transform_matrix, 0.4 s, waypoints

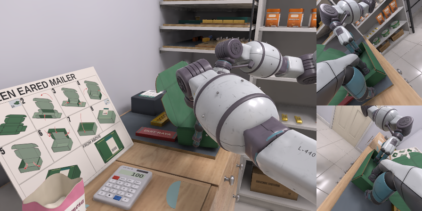R 623 -93 73, 15 -7 -99, 0 100 -8, 12, tips 21 41 152, 30 73 152, 6 75 152. L 622 116 49, 14 1 -99, -2 100 1, 32, tips 21 -31 153, 30 -84 155, 6 -84 155. Base. Camera 404 890 422, 41 -86 -31, -90 -43 1
right matrix: -0.989 0.000 0.147 0.623 -0.011 0.997 -0.074 -0.093 -0.147 -0.075 -0.986 0.073; gripper: 0.012; thumb: 0.021 0.041 0.152; index: 0.030 0.073 0.152; middle: 0.006 0.075 0.152
left matrix: -0.990 -0.015 0.142 0.622 -0.014 1.000 0.008 0.116 -0.142 0.006 -0.990 0.049; gripper: 0.032; thumb: 0.021 -0.031 0.153; index: 0.030 -0.084 0.155; middle: 0.006 -0.084 0.155
base: 0.000 0.000 0.000

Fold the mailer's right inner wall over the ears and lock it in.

right matrix: -0.990 -0.021 0.143 0.623 -0.011 0.997 0.073 -0.095 -0.144 0.070 -0.987 0.094; gripper: 0.021; thumb: 0.021 0.037 0.153; index: 0.030 0.081 0.154; middle: 0.005 0.075 0.155
left matrix: -0.990 -0.015 0.141 0.622 -0.014 1.000 0.009 0.116 -0.141 0.007 -0.990 0.048; thumb: 0.021 -0.032 0.153; middle: 0.006 -0.084 0.154
